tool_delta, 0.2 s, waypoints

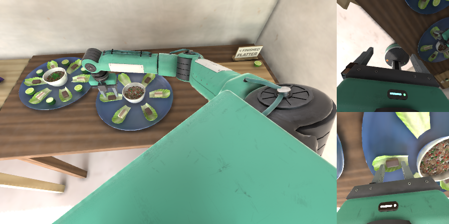R -290 599 478, -1 100 0, 100 1 8, 48. L -511 292 223, 0 100 0, 76 0 64, 110. Head -40 58. Camera 642, 0 85 53, 100 0 0

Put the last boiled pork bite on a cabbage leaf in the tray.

R493529460500500499500 L500500500
